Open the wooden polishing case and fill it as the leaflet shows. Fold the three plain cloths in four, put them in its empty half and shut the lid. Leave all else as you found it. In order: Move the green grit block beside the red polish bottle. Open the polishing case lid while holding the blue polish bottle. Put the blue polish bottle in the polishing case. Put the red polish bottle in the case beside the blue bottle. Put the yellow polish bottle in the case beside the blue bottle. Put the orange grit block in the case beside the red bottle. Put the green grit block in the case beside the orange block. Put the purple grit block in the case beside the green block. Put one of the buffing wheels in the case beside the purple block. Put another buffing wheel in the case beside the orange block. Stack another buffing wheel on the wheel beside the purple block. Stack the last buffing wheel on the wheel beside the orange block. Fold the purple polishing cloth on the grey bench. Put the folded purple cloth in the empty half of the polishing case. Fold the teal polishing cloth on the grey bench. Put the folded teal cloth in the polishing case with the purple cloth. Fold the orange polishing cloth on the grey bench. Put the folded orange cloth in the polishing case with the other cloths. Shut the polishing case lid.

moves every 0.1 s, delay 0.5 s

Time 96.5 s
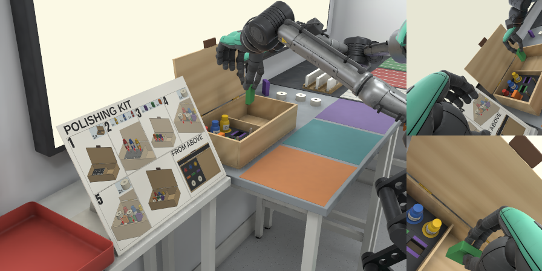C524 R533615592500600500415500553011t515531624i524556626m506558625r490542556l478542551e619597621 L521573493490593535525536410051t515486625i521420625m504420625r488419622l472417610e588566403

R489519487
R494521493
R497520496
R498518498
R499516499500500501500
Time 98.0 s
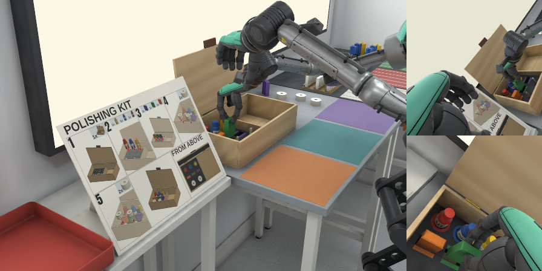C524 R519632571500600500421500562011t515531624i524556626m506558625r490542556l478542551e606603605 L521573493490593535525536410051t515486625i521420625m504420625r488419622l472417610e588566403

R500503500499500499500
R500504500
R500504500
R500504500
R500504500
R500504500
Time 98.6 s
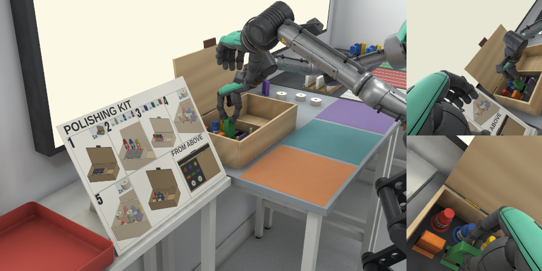C524 R519633571500600500421500562011t514531624i525556626m506558626r490543556l478542551e606603605 L521573493490593535525536410051t515486625i521420625m504420625r488419622l472417610e588566403

R500505500
R501505500
R501504500
R500502500
R500501500
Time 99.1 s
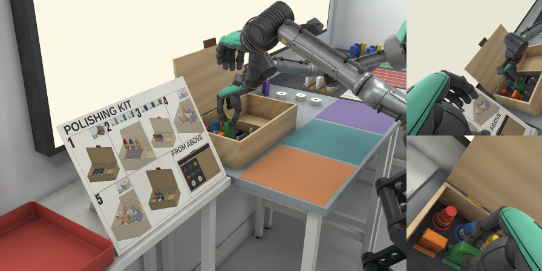C524 R519635571501600499421501562011t514531624i525556626m506558626r490543556l478542551e607604605 L521573493490593535525536410051t515486625i521420625m504420625r488419622l472417610e588566403

hold
hold
R500501500
R500502500
R501504500
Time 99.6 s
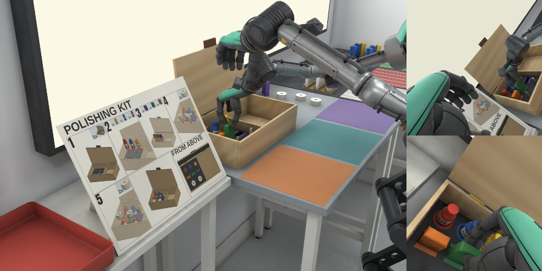C524 R519637571501600499421501562011t514531624i525556626m506558626r490543556l478542551e607604605 L521573493490593535525536410051t515486625i521420625m504420625r488419622l472417610e588566403

R501505500t503515496i498492497
R500506500
R500505500
R500504500
R500503500
hold
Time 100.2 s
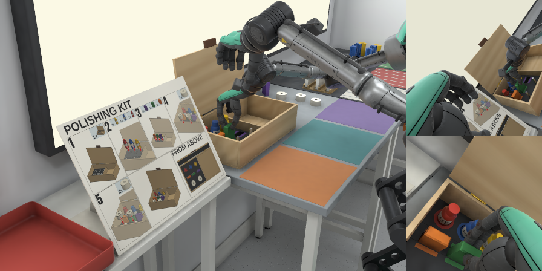C524 R519638571501600499421501562011t514531624i525556626m506558626r490543556l478542551e607605605 L521573493490593535525536410051t515486625i521420625m504420625r488419622l472417610e588566403

hold
R501500500
hold
hold
hold
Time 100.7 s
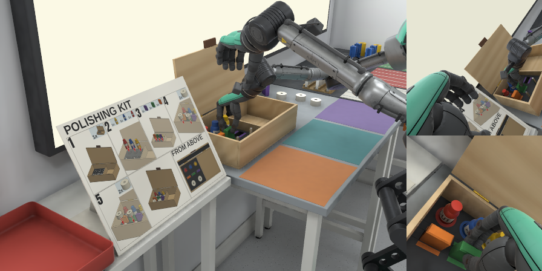C524 R518641571501600499421501562011t515531624i525556626m506558626r490543556l478542551e608606604 L521573493490593535525536410051t515486625i521420625m504420625r488419622l472417610e588566403

Rt501512497i498493498m500495498
Rt500504499i499498499m500498499
Rt500499500i500501500m500501500
Rt500499500i500501500m500502500
Rt500498500i500502500m500502500
Rt500498500i500503500m500503500
Rt500496500i500506500m500505500r500499502l500499501
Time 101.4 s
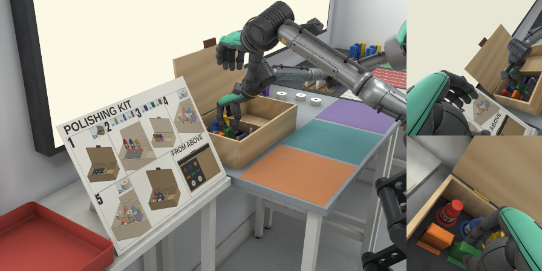C524 R519641571500600499421501562012t515530625i524556626m506558626r490543556l478542551e608606604 L521573493490593535525536410051t515486625i521420625m504420625r488419622l472417610e588566403

Rt500498500i500507500l500500503
Rt501500500i500505499r500499505l500499504
Rt501503500r500499504l501497504
Rr500499507l501498505
Rl500500503
Ri499500500r500500504l500500503
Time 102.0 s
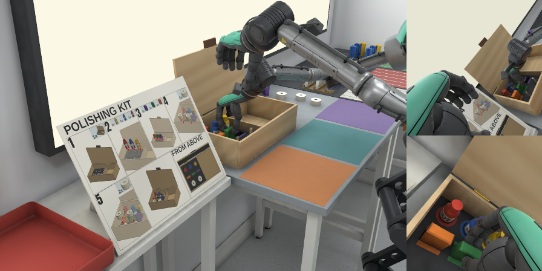C524 R519641571501600499421501562022t514526625i524563626m506564626r490542557l478541552e608606604 L521573493490593535525536410051t515486625i521420625m504420625r488419622l472417610e588566403

Rr500500502
hold
Rl501500501
R500499500
R501497499
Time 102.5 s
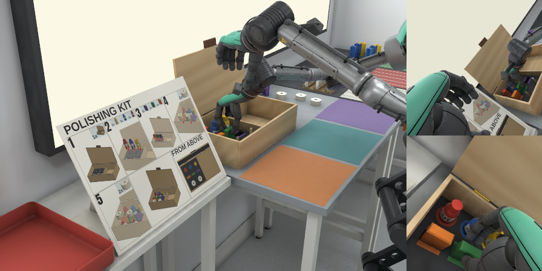C524 R519641571501600499421501562021t515529625i524565625m506565626r490541565l478540558e608606604 L521573493490593535525536410051t515486625i521420625m504420625r488419622l472417610e588566403

R501493499
R502489499
R502485500t500499500m501501500
R502480501
R503473503t500498500i500502500m500503500
R505468506
R511471514501497500500t500498500i500503500
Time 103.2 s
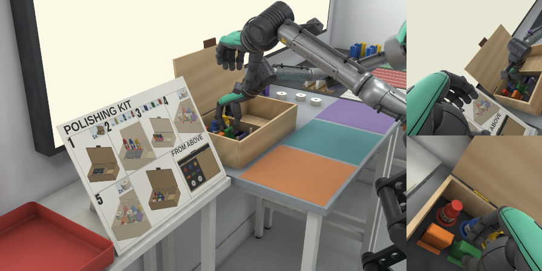C524 R519639571501600499421501562021t515529625i523565625m506565626r490540566l479539560e608605605 L521573493490593535525536410051t515486625i521420625m504420625r488419622l472417610e588566403

R517478526503494499500m500501500e516489526
R524488538504491499500t500498500m500501500
R528493546505488499500
R531497550506487499500i500501500m500501500
R531497551506487499500
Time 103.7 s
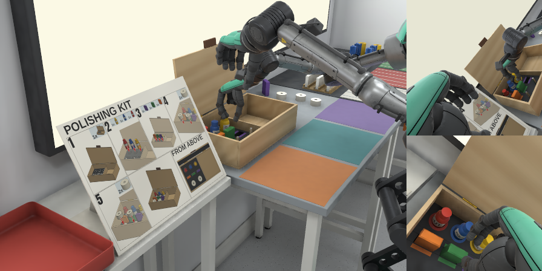C524 R521627573500600499421501562025t515527625i523567625m506567626r490540566l479539560e607602607 L521573493490593535525536410051t515486625i521420625m504420625r488419622l472417610e588566403

R531497550506487499500t500499500m500501500
R531497550506486499500
R531497550506487498500t500498500i500501500m500501500
R531497551506487498500
R531497551506487499500i500501500m500501500
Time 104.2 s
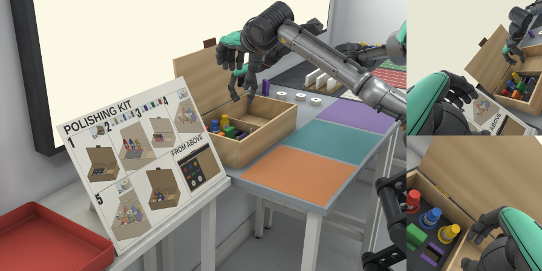C524 R533622593501600508411497546029t515525625i523569625m506569626r490540566l479539560e626597626 L521573493490593535525536410051t515486625i521420625m504420625r488419622l472417610e588566403

R531497551506487499500
R529498551506487500500
R524501552506488501500
R519503553506488501500e529464495
R515505553506488502500
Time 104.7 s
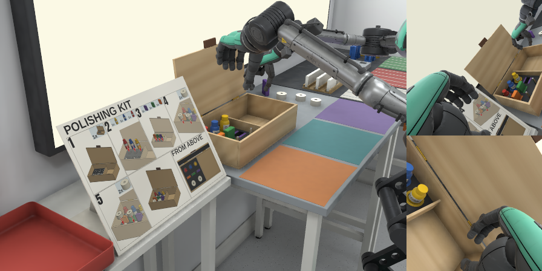C524 R549621619500598518403495524031t515523625i523570625m506570626r490540566l479539560e654581638 L521573493490593535525536410051t515486625i521420625m504420625r488419622l472417610e588566403

R513506554506488502500
R513507554507489502500
R513507554507489502500
R513507553507489503500
R511507551506489503500
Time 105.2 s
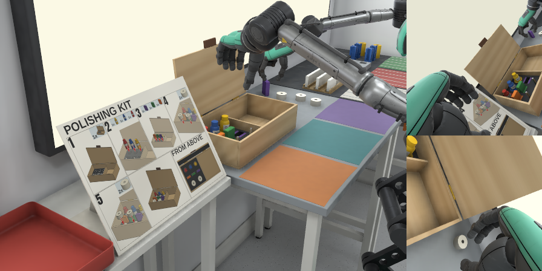C524 R561621647493596529400493499032t515523625i523570625m506570626r490540566l479539560e672560637 L521573493490593535525536410051t515486625i521420625m504420625r488419622l472417610e588566403

R508509547505491502500
R502513538503493501500
R497517529
R494517521
R494513516501500500500
